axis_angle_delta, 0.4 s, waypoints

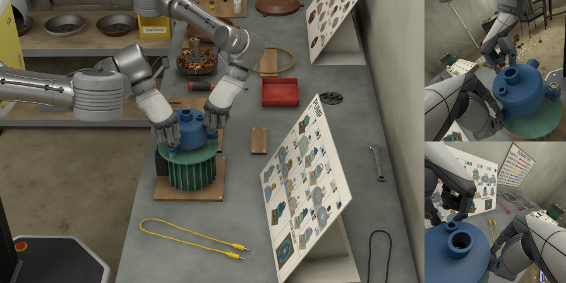R 557 -111 173, 10 7 -99, 54 -84 0, 2, tips 16 37 133, 19 63 135, 7 47 74, -11 43 65. L 668 -51 174, -11 6 -99, 46 89 0, 2, tips 16 -37 133, 19 -63 135, 7 -47 73, -11 -44 64. Base. Camera 797 -1569 1246, -7 80 -59, 100 6 -4

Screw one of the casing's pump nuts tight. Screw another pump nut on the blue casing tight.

right position: 0.1 0.0 0.0; rotation: -0.01 0.00 1.00 42.0; thumb: 0.0 0.1 0.0; index: 0.0 -0.1 -0.1; middle: 0.0 0.0 0.0; ring: 0.0 0.0 0.1
left position: -0.1 0.3 0.0; rotation: 0.00 -0.01 1.00 42.7; gripper: 0.5; thumb: -0.1 0.1 0.1; index: -0.2 -0.2 0.1; middle: -0.1 0.0 0.6; ring: 0.0 0.0 0.7
base: 0.0 0.0 0.0
